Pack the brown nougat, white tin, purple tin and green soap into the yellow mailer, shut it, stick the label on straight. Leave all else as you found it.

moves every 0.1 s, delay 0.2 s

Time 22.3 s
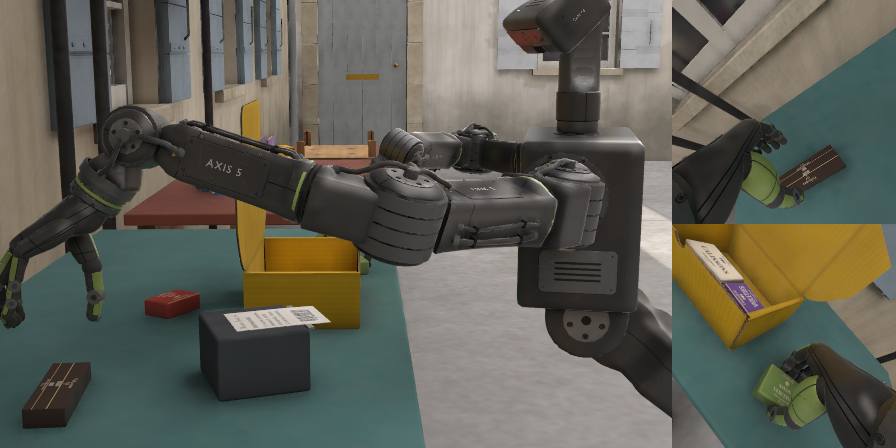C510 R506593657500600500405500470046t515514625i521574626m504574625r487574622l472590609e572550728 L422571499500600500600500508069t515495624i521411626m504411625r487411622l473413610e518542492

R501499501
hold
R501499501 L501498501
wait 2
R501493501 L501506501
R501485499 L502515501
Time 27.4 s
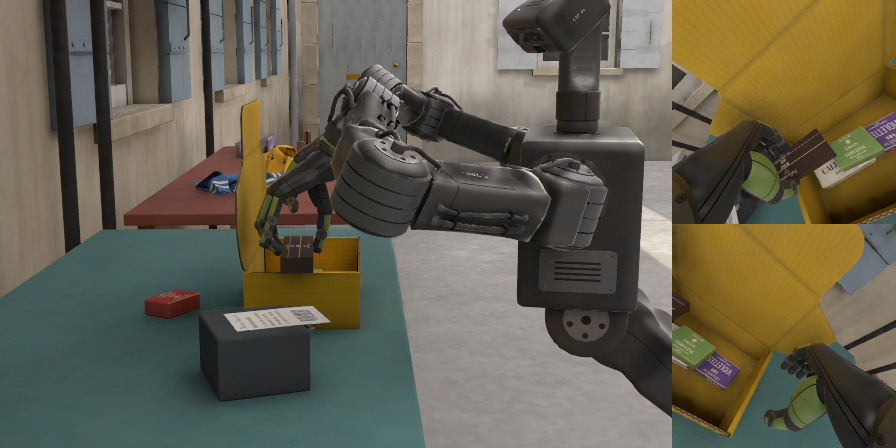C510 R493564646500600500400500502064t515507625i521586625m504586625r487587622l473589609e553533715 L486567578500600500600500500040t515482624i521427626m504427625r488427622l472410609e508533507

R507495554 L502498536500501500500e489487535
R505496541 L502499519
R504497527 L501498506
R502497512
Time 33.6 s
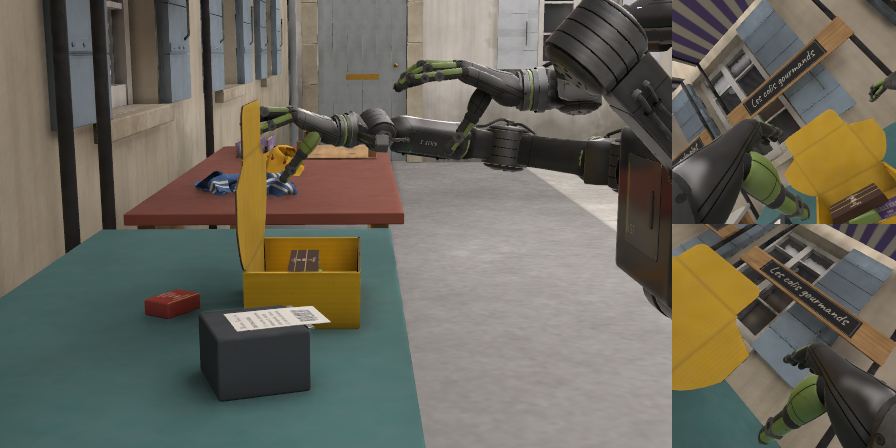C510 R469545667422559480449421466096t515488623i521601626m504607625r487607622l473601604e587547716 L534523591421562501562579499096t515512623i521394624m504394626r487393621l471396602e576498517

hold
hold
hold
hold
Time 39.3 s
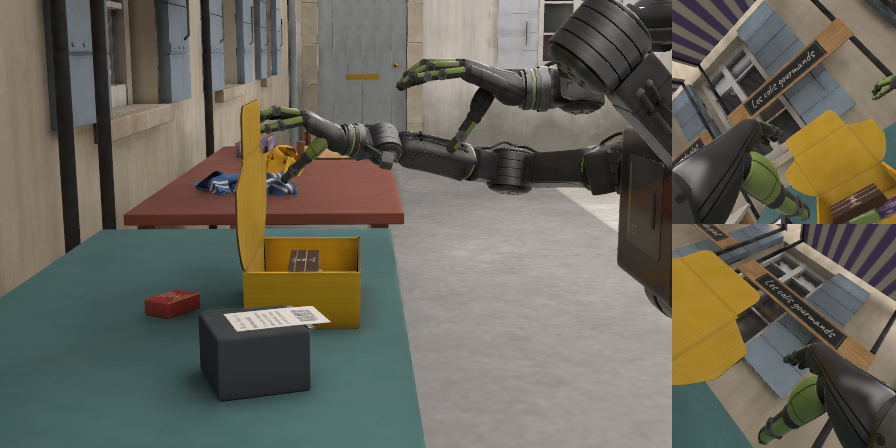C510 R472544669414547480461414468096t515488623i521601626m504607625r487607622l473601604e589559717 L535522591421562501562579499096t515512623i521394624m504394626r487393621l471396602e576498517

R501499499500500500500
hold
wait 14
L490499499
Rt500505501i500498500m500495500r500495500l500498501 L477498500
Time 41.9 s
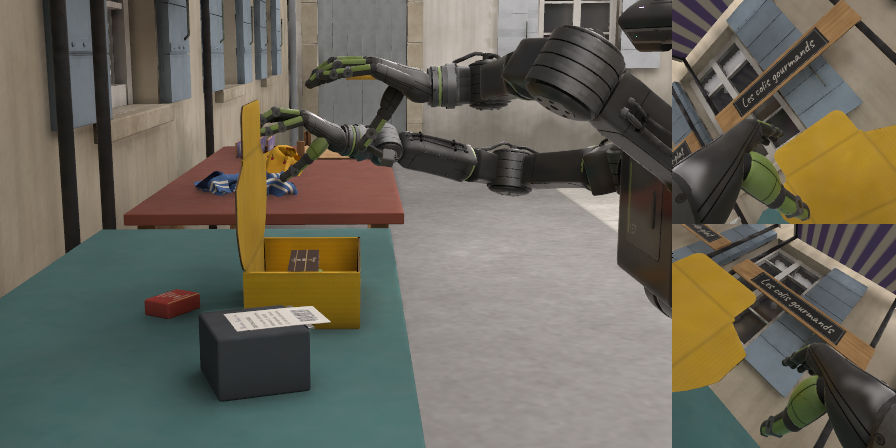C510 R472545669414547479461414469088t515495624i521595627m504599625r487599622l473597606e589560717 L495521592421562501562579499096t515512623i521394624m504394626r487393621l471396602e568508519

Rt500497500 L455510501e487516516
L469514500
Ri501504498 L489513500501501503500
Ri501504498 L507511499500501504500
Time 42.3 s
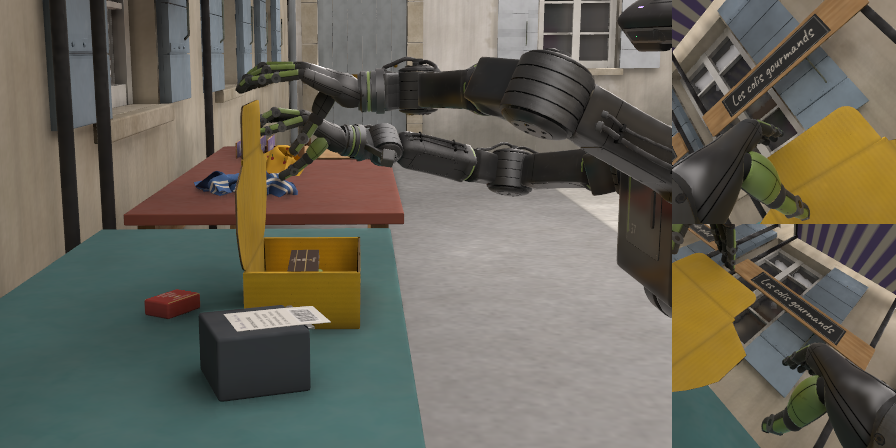C510 R472545669414547479460414469086t515496625i520595627m504598625r487599622l473597606e589560717 L472525593421562501562579499096t515512623i521394624m504394626r487393621l471396602e562515525

Ri501506498 L518508498500500507500
Rt500505501m500499500 L522507498501500511500
Rt500509501i500504499m500498500 L522511498501500517500e496512495
Rt500512502i500502500m500497501 L521515499500499522500e493518499
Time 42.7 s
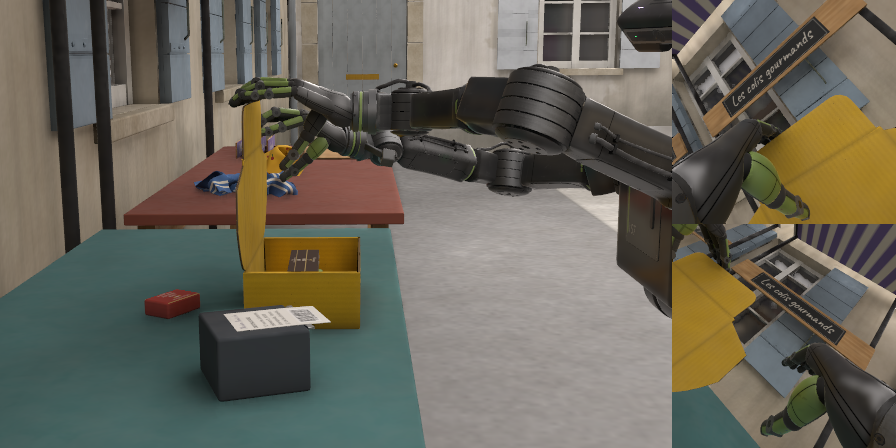C510 R472544669414547479461414469087t515495625i521595627m504598625r487599622l473598606e589560717 L475529593416555501555584499096t515512623i521393624m504394626r487393621l471396602e561518522

Rt500509501i500501500 L520521499500500522500e491522503
Rt500492499i500500499m500502500 L519526499501500520500i499505502e491524505
Ri500501498 L515531499500500513500i499509503e491524507
L509536499500500506500i499513505e492524507
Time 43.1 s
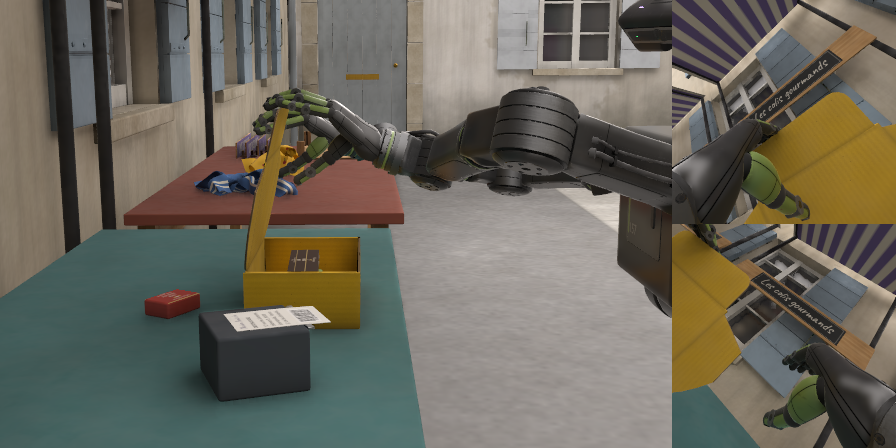C510 R472544669414547479461413469075t515507626i521597627m504595626r487599622l473598606e589560717 L484534593403525502525597500096t515512623i521386621m504394626r487393621l471396602e558526522

Ri500502499 L503541499499500499500i500517507l501502501e494520505
L499539499499500493500i500517507r500503502e496516503
L502527499500500487500i500514505r500501501e499506499
L505521499499500481500i500510503e502498494
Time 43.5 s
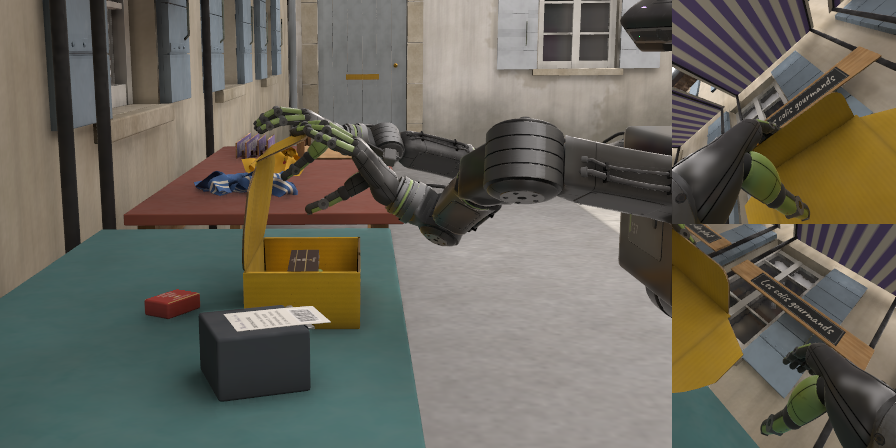C510 R472545669414547479461414469088t515495625i521598625m504598625r487599622l473598606e589560716 L489547593402517502517599500096t515513623i521392623m504394626r487393621l472396603e556534524

L504515498499499476500l499498499e504491491
L501512499499499475500i500507502
L499509499499500479500i500505501
L498506499500500485500i500503501
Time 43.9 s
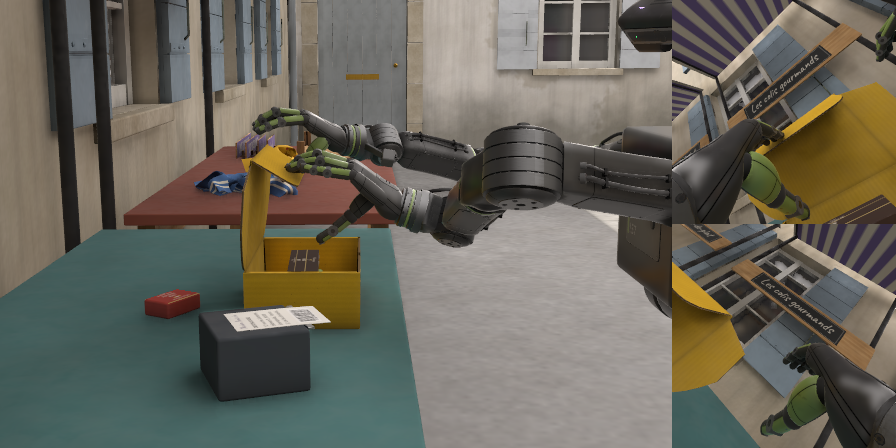C510 R472544669414547479461413469088t515495625i521598625m504598625r487599622l473598606e589560717 L490557593410545501545590500096t516512623i521398626m504393626r487393622l473397603e557532521

L501499498500500492500i500501500
L505490497i500497499
L513477496i500496499m500501500e506484494
L519465493i500493498e510477491
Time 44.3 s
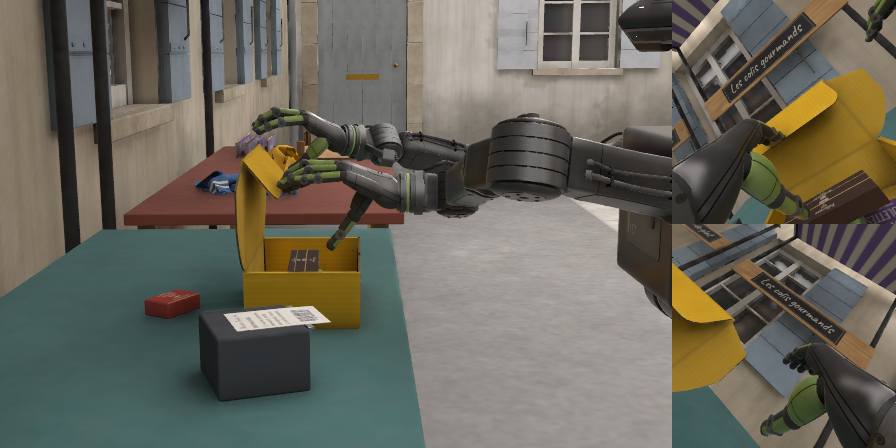C510 R472545669414547479461414469088t515495625i521598625m504598625r487599622l473598606e589560717 L491559593420560501560580499096t516512623i521402627m504393625r487393622l472396602e558530519

L522459491i500492498e513476488
L518460488499502501500i500494498e515479483
L504470479498505502500i500497499e517489472
R500499498 L488482467497508504500e520501460
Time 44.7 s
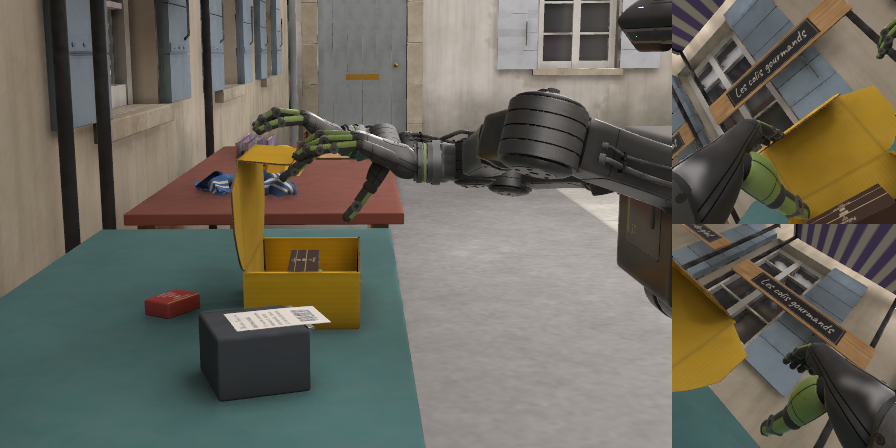C510 R472544669414547479461413469088t515495625i521598625m504598625r487599622l473598606e589560717 L498544590420560502560580499096t516512623i521396625m504394625r487393622l472396602e564520513

R498500495 L473493457496511506500e522514454
R495500492 L465499452495513507500e524520454
R490501487 L463501451495514507500
R485502482 L462501452495514507500t500492502i500505502m500505500r500505500l500503502
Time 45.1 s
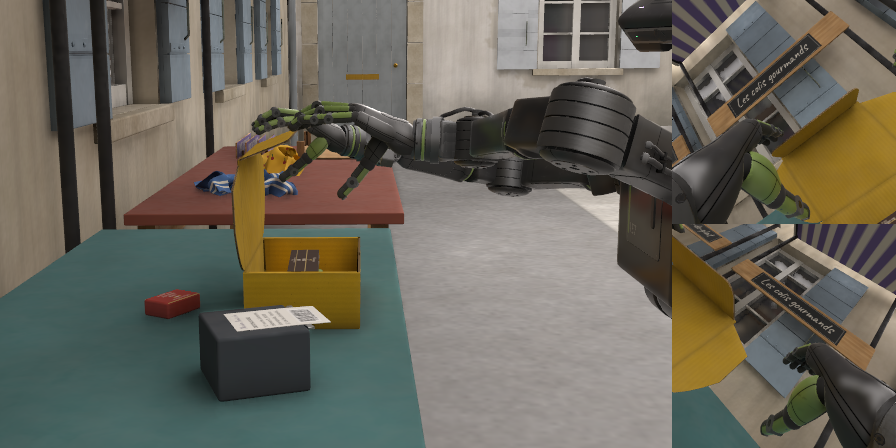C510 R471545668414547479461414469088t515495625i521598625m504598625r487599622l473598606e588560715 L491537575417555510553584486096t515512623i521394624m504394625r487393622l472396602e573524494

R482503479 L460505457495512506500
R480503477 L457509465496510505500m500505500l500503502
R480503477500500500500 L454514478498506503500m499500500r500504499l500503502
R482502479 L453518489500503501500t500494501i500502501m500501500e475534521
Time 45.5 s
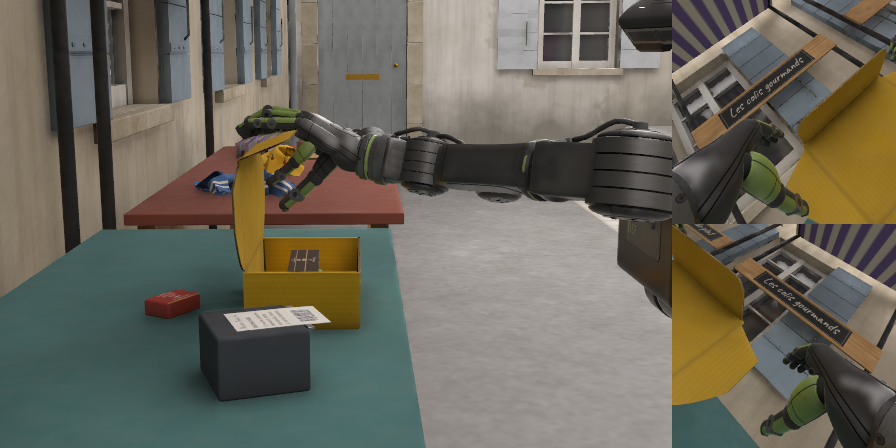C510 R464546660414547479460414469088t515495625i521598625m504598625r487599622l473598606e579563708 L474539556415548522541586470093t516506624i521398626m504398625r487398622l472398604e577536485

R487502484 L462516498t499500500i500503500m500503500e477530523
R492500489 L475511500t500498500i500501500m500501500e483522519
R497499495 L489504501t500495501i500501500m500502500
L498500501t500489501i500501500m500502500
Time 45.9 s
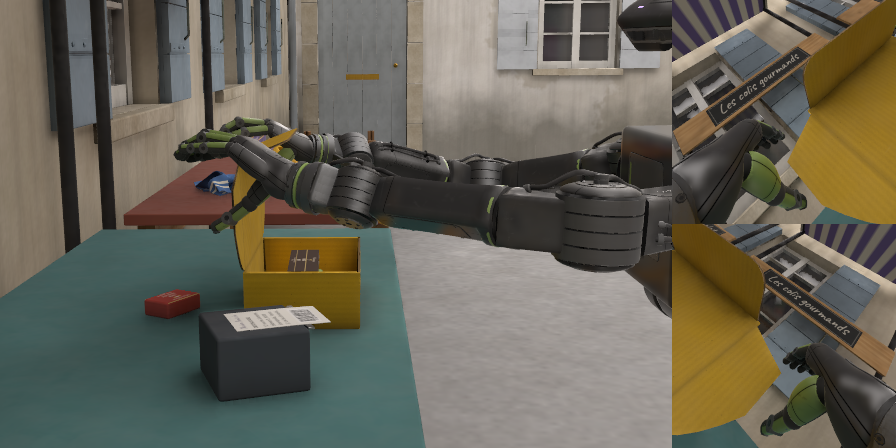C510 R456548651414547479460414469088t515495625i521598625m504598625r487599622l473598606e573564700 L455546551416548525539586467086t515503625i521403627m504400625r487402621l472401605e569548494

hold
hold
R501500499 Lt500511498i500492497m500499500
Lm500499500
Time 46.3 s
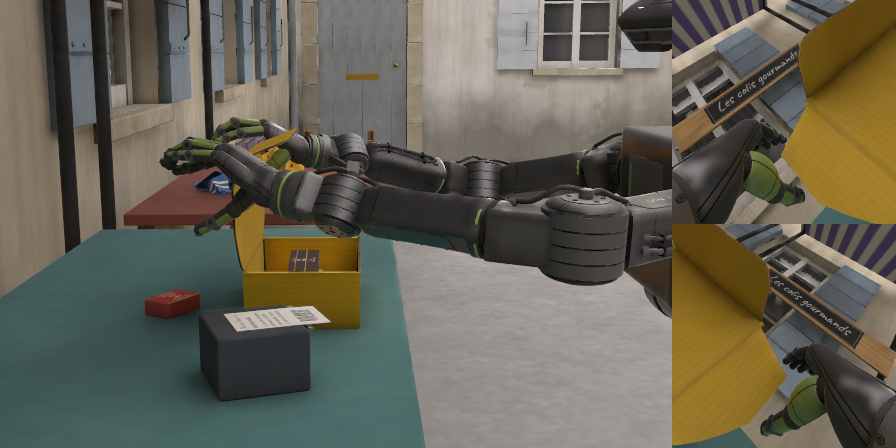C510 R456548650414547479461414469088t515495625i521598625m504598625r487599622l473598606e572564700 L453547551415547525538586467073t515493626i521409628m504402625r487402621l472401605e568549495

hold
L501498501
Lt500501500
Li501494498l500498499
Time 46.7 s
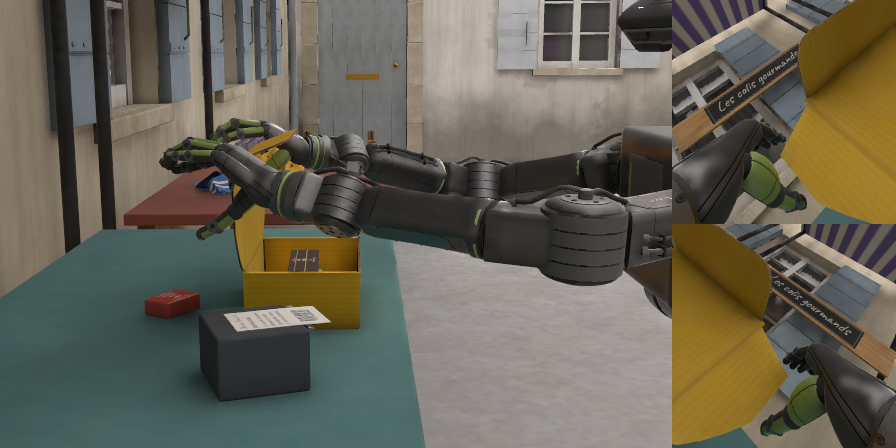C510 R456548650414547479460414469088t515495625i521598625m504598625r487599622l473598606e572565700 L453547551415547525538586467086t515504624i520405627m504402625r487402621l472401605e568549495

Li501496498l500499500
Li500497499
R500499499 L501499501l500501501
R499500497 L500500503i500496498
R500500494 L501500505i500497499
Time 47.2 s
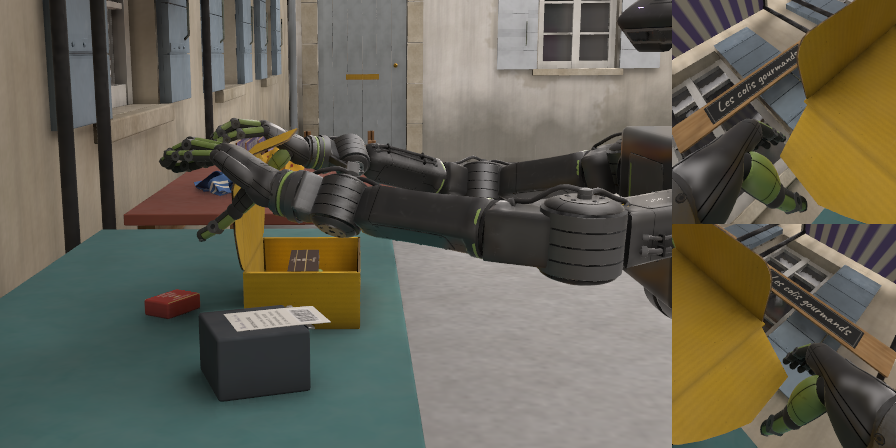C510 R456548650414547479460414469088t515495625i521598625m504598625r487599622l473598606e572565699 L453547551415547525538586467086t515505624i521405627m504402625r487402621l472401605e568549495

R502500491 L503500507i501495498
R507498491 L508497508i500497499
R514495493 L514494507i500495498
R519491494 L519491506i500497498
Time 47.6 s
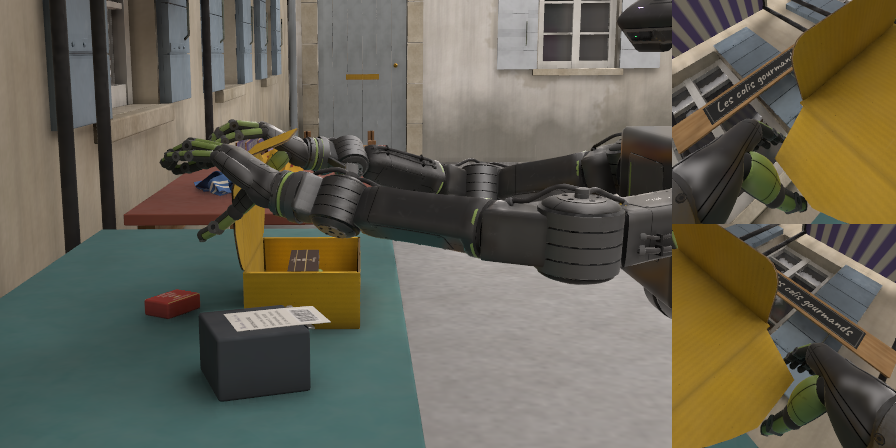C510 R455549647414547479460414469088t515495625i521598625m504598625r487599622l473598606e571567698 L453548554415547525538586468086t515505624i521406627m504402625r487402621l472401605e567548495

R522489494 L522489505i500494498
R522488492t501501500 L522488507i500496498
R522488489 L522487510500500500500i501494498
R520488485t505503500 L521488514t505498501i501496499
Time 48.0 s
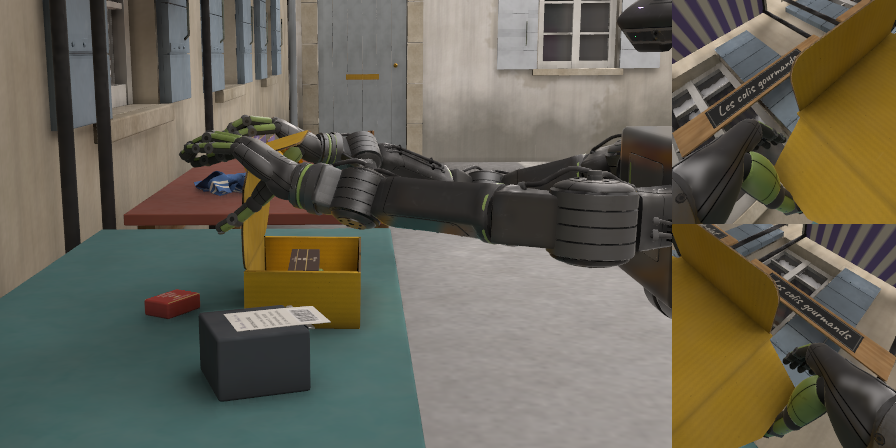C510 R463545645414547479460414469090t512494624i521598625m504598625r487599622l473598606e574570700 L461544556415547524538587468087t512506624i520406627m504402625r487402621l472401605e571542490

R518489481500499499500t508504501 L519489519500500499500t508496502i501495498
R514491477500500497500t510506502 L515491524499500497500t510494503i500497499
R508492478500501495500t508505502e490493491 L509493524499500495500t509494502i500495498e496474512
R502495477501500492500t506504501 L503496524499500492500i500497498e494470518
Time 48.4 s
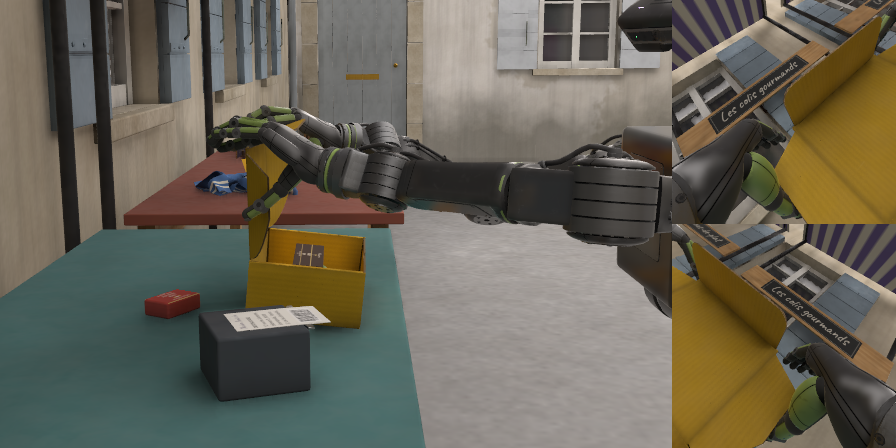C510 R471541639415548479460415467090t513494623i521598625m504598625r487599622l473598606e574571700 L469540561415548524539586467089t513507624i521405627m504402625r487402621l472401605e573535490

R497497478501499489500 L498497523498500489500t505496501i500495498
R493498481501499486500 L494498519498501486500i500497499
R491497486500498482500t502501501 L491498515499502482500t501498500i500495498
R492499490500498482500 L492499511499502482500t501498500i500496498
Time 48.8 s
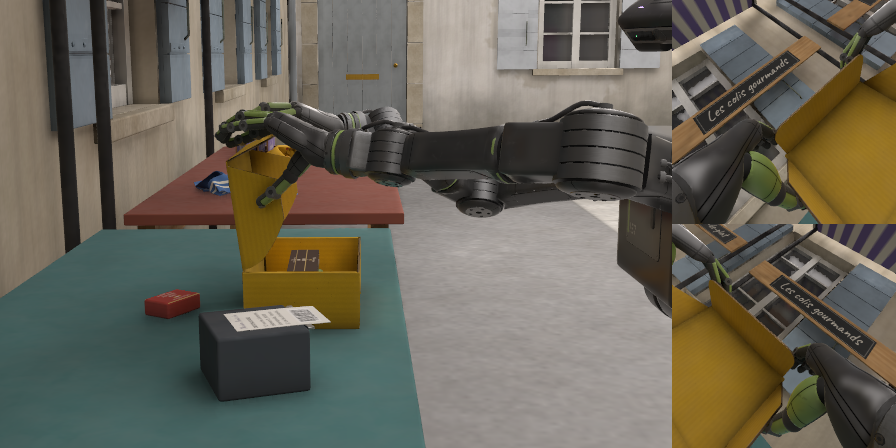C510 R471541630423560479448421466087t517496624i521598625m504598625r487599622l473598606e568563695 L469540571423559524550579464085t518504625i521406627m504401625r487402621l472401605e571521499

R495503494500498485500t502502501 L495501507499501485500i500495498
R504508497500499490500t502503501 L503505503499501490500t501498500i500496498
R514512498t501502500 L514510500i500495498
R523514499499500502500t501501500 L524515499501500501500i500496499
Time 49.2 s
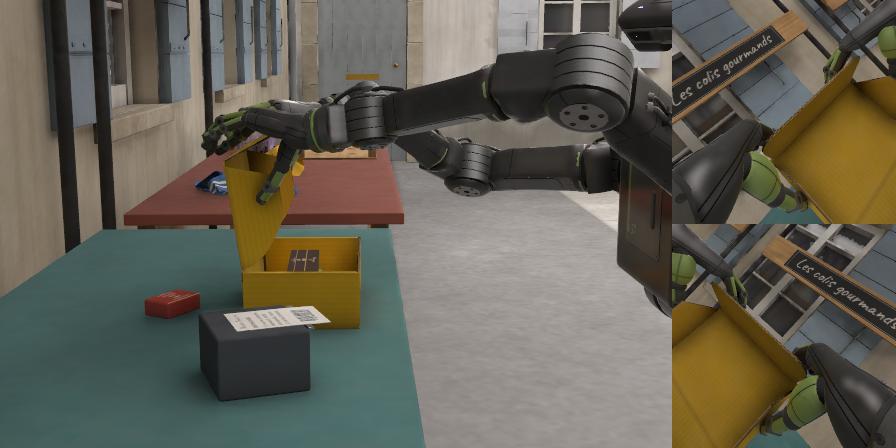C510 R468542626440577477432436464087t516496625i521598625m504598625r487599622l473598606e565554691 L467541575440577524567564462086t516504624i521406627m504401625r487402621l472401605e573504513

R529514501497500508500 L530516498504500507500i501495498e501537458
R531514502495500513500t501500500 L531515498506500512500t502500501
R530514503493500517500 L530515497507500517500i500501499
R528515503493500519500t502499500 L527517495507501519500i500497497
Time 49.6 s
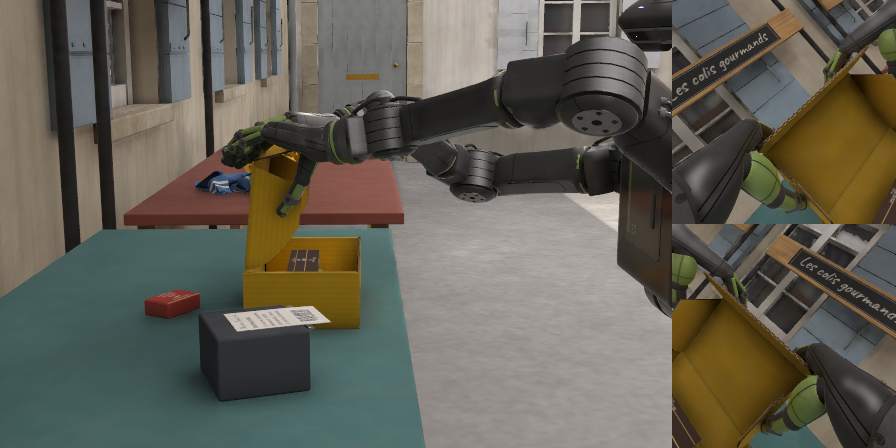C510 R479548626436573476436432465087t515497625i521598625m504598625r487599622l473598606e572565699 L477547574437573527563569463085t515503624i521404627m504401625r487402621l472401605e574518497

R526517504494499519500t502499500 L525519494507502518500t501496500i500494498m500501500r500502500l500502501
R525518504496498517500 L524519495505502516500t500488501i500498500m500503500e508549482
R524519504499498514500 L523519496503502514500t501481501i500505502m500506500r500499500l500499500e508537488
R520517504500498511500 L519516497501502511500t501485500i500507502r500502500l500502501e507526491
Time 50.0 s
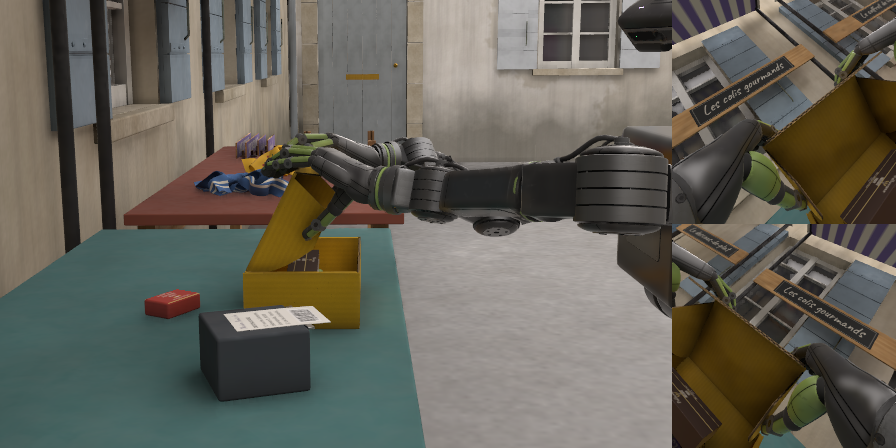C510 R490555627419551469457414472088t515496625i521599625m504598625r487599622l473598606e584585703 L488554573420551533542586470086t515502625i521400625m504402625r487402621l472402606e577543485

R515512504501498508500t502500500i500498501 L513512498500502508500t501494500i500504501r500503500l500503501
R509507502501499504500 L508508499t501501499i500502500r500505500l500504502
R504502501500500502500 L504503499i500502499m500502500r500506500l500504502
Rt501500500i500498500 Lt502504499i500501499
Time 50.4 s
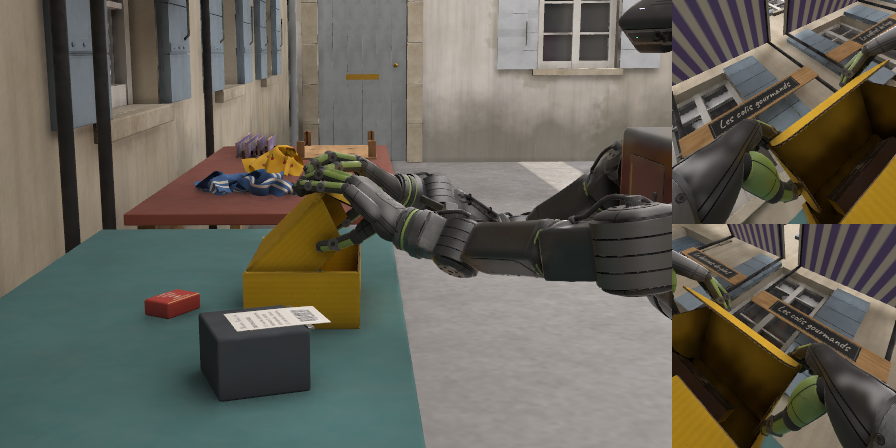C510 R497561629414539467471409470089t515495624i521599625m504598625r487599622l473598606e593594703 L495560571415538536528591469068t513488625i521403627m504407625r488405621l472405607e580551482

Lt502505500m500497500r500499501l500501500
L501499501500500501500t502511500i500498499m500494500r500492500l500494497
Lt502515500i500497500m500493500r500492500
Lt502514499i500497500m500496500l500496498
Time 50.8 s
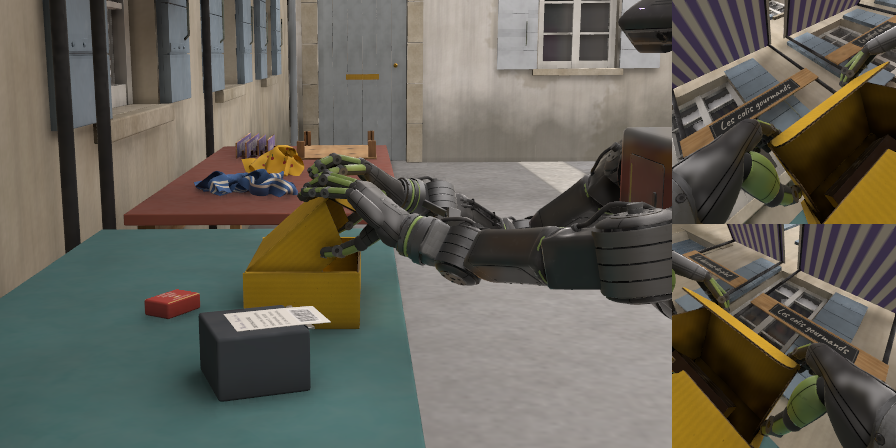C510 R498561629414538467472409470088t515495624i521598625m504598625r487599622l473598606e593595703 L496560571415538536527591469072t513493625i521405626m504407625r488408622l472408608e580552482

Lt502510498
Lt502505499l500501501
Lt503502499
R500499501 Lt503500500
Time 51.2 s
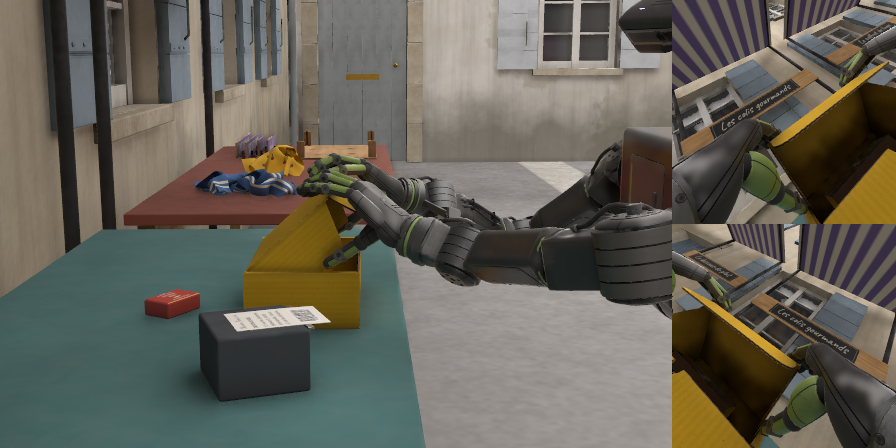C510 R498561629414538467472409470088t515495624i521598625m504598625r487599622l473598606e593595703 L496560571414537536527591469092t514509624i521402626m504402625r488401621l472402605e580552482

Lt502498500l500499499
Lt502497500
Ri499500500 Lt502497501
R501499501 Lt502496501
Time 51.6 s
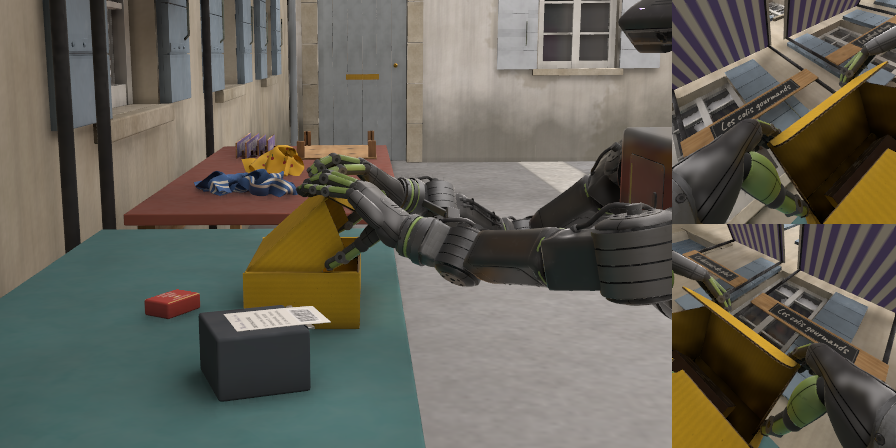C510 R497561629414538467472409470088t515495624i521598625m504598625r487599622l473598606e593595703 L496560571414537536527591469093t515509623i521401626m504402625r488401621l473403606e580552482

R501498506
R501496514 Lt501496501
R501494522500501499500t499500500 Lt501496501
R501490526500502496500t499502500i501498500r500497500l499499501
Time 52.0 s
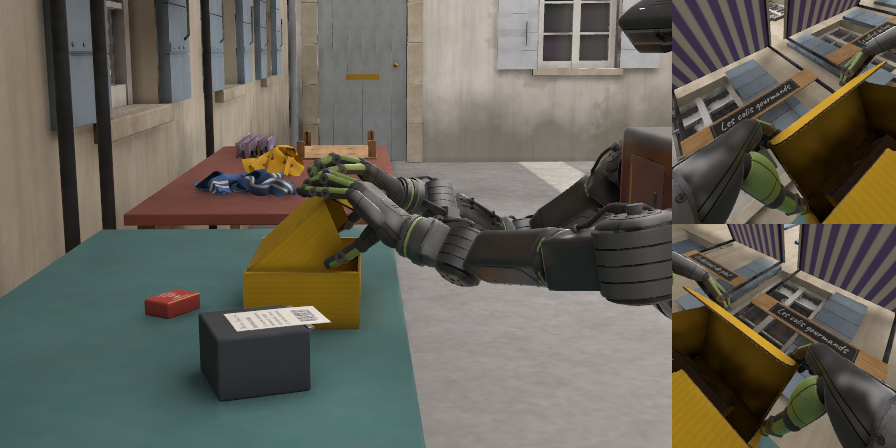C510 R497561631414538467471409470089t516495624i520599625m504598625r487599622l473598606e594594705 L496560571414537536527591469090t516507624i521401626m504402625r488401621l473404607e580552482

R503485520500505490500t499508501i501495501m500498500e500464522 Li500501500
R505483510501509483500t500503500i501498500m500497500e490457517
R506481503501512477500t500510501i500495501m500496500 Lt501497500i500502500
R507481499502513474500t500498500i500501500m500499500
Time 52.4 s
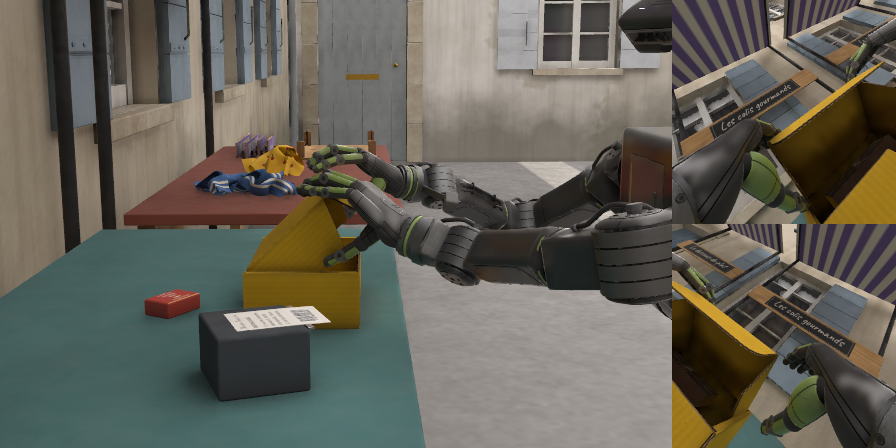C510 R498557640417548472460413472082t515499625i521595626m504597625r487596622l472597606e594580713 L496560571414537536527591469089t516505624i521401625m504402625r488401621l473404607e580551482

R507481497502513473500i500501500
R507481497502513473500t500495499 Lt500498500
R506482494503513473500t500498499 Lt500499501
R504484488503512472500
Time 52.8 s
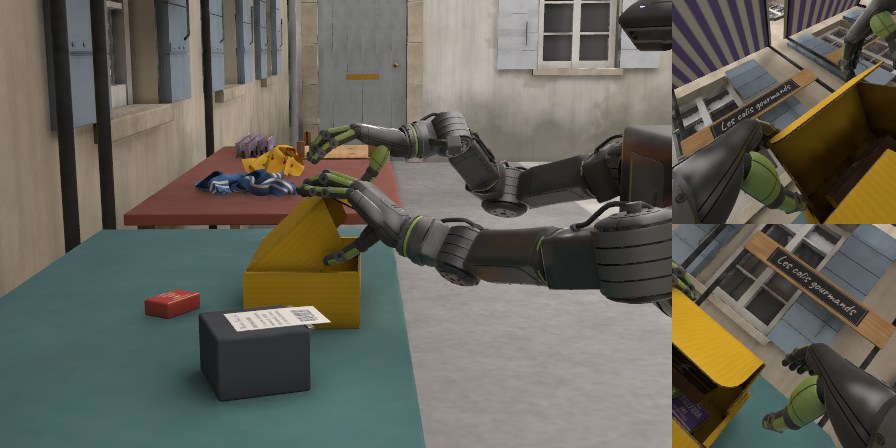C510 R501550640437577488425436482081t515499625i521595626m504595625r487596622l472597606e579564708 L496560571414537536527591469087t515504624i521401625m504402625r488401621l473404607e580551482

R499489473502510472500
R495494458502509473500 Lt501499500
R493499447502507474500e469465433 Li501502500
R493502443501505477500e480464438 Lt501500500
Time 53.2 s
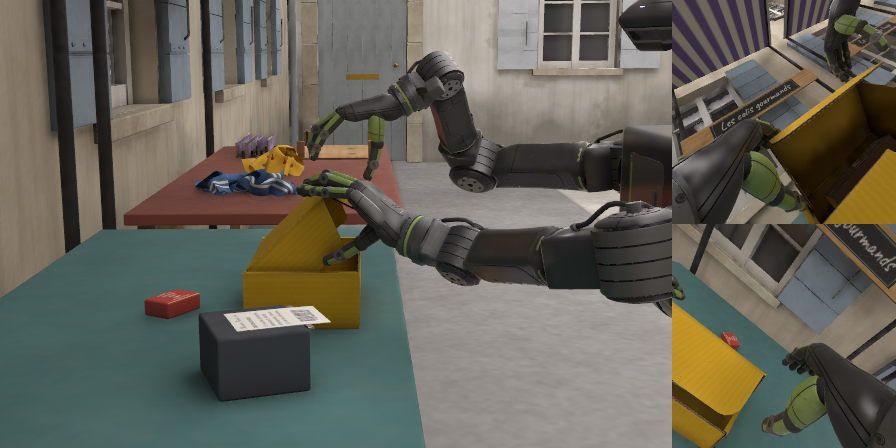C510 R502545632474597498404474495082t515498624i521595626m504596625r487596622l472597606e562548686 L496560571414537536527591469087t515504625i521401625m504402625r488401621l473404607e580551482

R495507447501503484500e489473449
R497510456500502492500e495480463 Li500502501
R499511469e498487478
R500506481499501500500e500489488 Lt501500500
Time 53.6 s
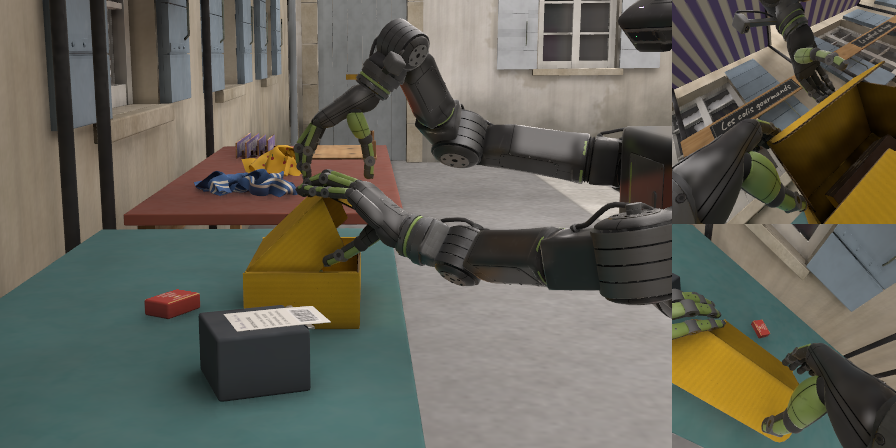C510 R500548608504600501400504501082t515498624i521595626m504596625r487596622l472597606e556535663 L496560571414537536527591470087t515504625i522402625m504402625r488401621l473404607e580551482

R500503491
Lt502500500
hold
Li499502501
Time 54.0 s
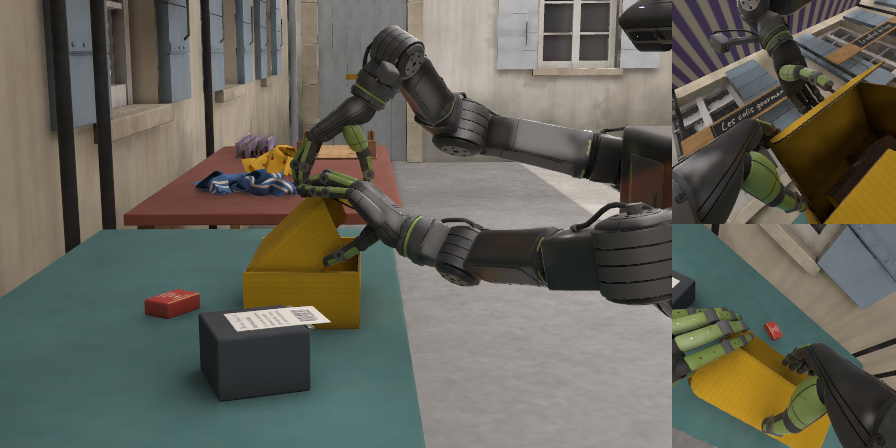C510 R500551600506600500400506503082t515498624i521595626m504596625r487596622l472597606e556533660 L496560571414537536527591470088t514504624i521402625m504402625r488401621l473404607e580551482

Lt502500500
hold
R501499502 Li500503500
hold
Li500503500
hold
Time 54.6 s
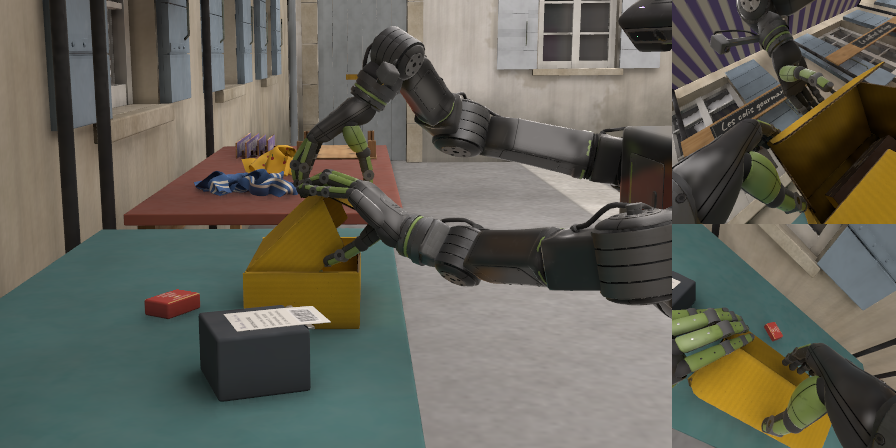C510 R500551600505600500400505502082t515498624i521595626m504596625r487596622l472597606e556533661 L496560571414537536527591469088t515505624i521402625m504402625r488401621l473404607e580551482

hold
R501502502
R500506502500500501500t500506500i500495500m500495500r500495500l500497501 L501499500t503500500
R499509501500500503500i500491500l501492503 L501498497
R500509501500500505500i500496500m500495500 L501497492
R502509501500500507500t500505500i500502500m500495500r500495500 L501495484i501501501
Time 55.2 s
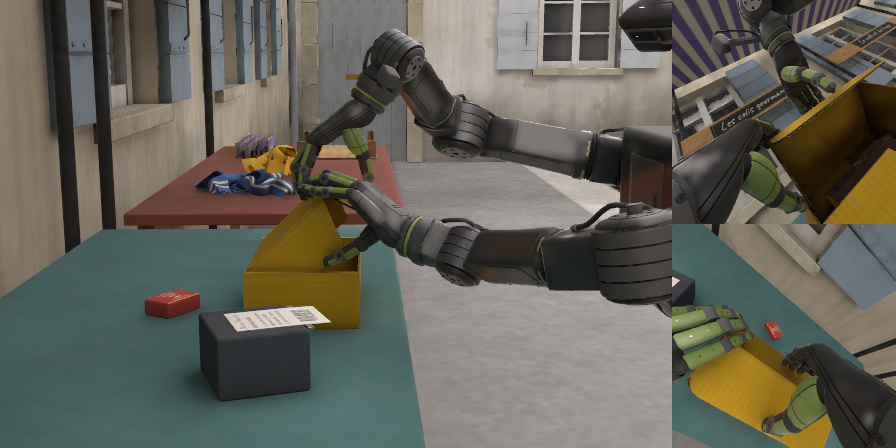C510 R500553600504600500400504502077t515501624i521593626m504593625r487594622l472595607e556535662 L496560571414537536527591469088t515504624i521402625m504402625r488401621l473404606e580551481

R504509501500500509500t500509500i500498500m500498500r500495500 L502494476501499500500t499493500i500507500m500506500r500506500l499506503
R504509501500500509500i500496500l500499500 L503496472501495499500t498487500i500511500m500512500r500513500l499512503
R503510501500500509500t500508500i500495500m500498500r500497500l500498500 L505499472502491499500t498488500m500512500l500513502e515498490
R503509501500500509500t500506500i500495500m500496500r500496500l500497500 L506503473503486500500t499489500i500510500m500512500r500512500l500510500e511499493
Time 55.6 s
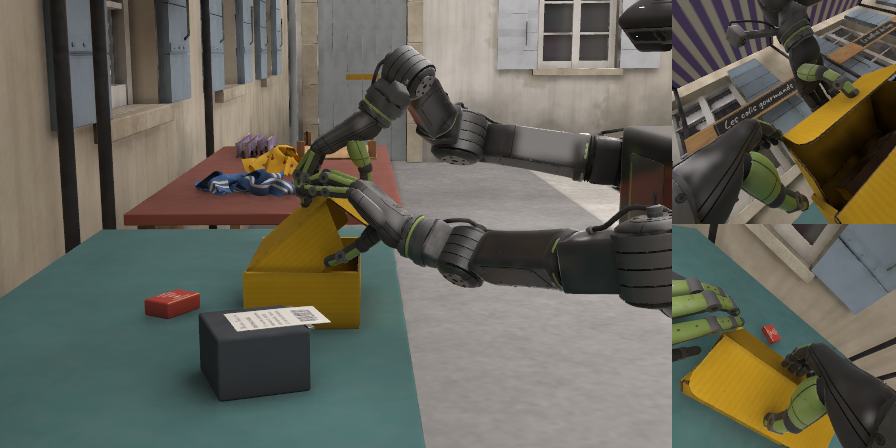C510 R500556600492600500400492502069t515506624i521591626m504590625r487588622l473589609e556539666 L496559562414537535528591471080t517501625i521407626m504405625r488404621l473408608e587552476

R503508501500500509500t500506500i500495500m500495500r500496500l500497500 L507507473503482499500t499489500i500511500m500512500r500512500e508500494
R502507501500500510500t500506500i500494500m500495500r500496500l500497500 L508509473503481498500t500489500i500511500m500512500r500512500l499507499
R503506501500500510500t501506500m500495500r500499500 L508510474504481498500t500490500i500512500m500512500r500512500l500504500
R503504501500500510500t501507500i500496500r500499500l500498500 L507508474504481499500t500491500i500506500m500505500r500505500l500504500
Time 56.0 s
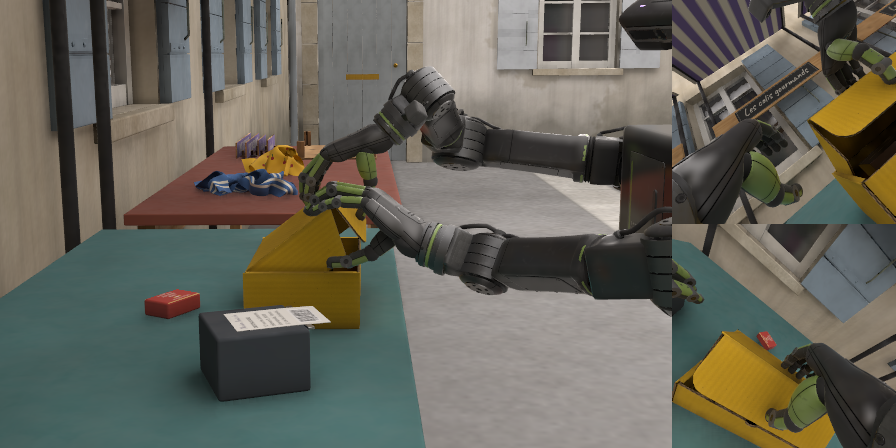C510 R500560600478597501403478502062t515510624i521587625m504586625r487584622l473585609e556542670 L499561549409538516535592482050t515486625i521421626m504421626r488421621l473421609e591552474

R502505501501500510500i500495500m500496500l500498500 L507509474503480499500t500497500i500506500m500505500r500505500l500504500
R502505501501500511500t500506500m500496500l500497500e501505506 L508509475504480498500t500497500m500503500l500504500
R503505501500500511500i500495500m500495500r500499500e502503508 L507509476504481498500t500498499i500504499m500502499
R504505501500500511500t500505500i500495500l500498500e502505508 L505510478503483499500t501489498i500506498m500503499
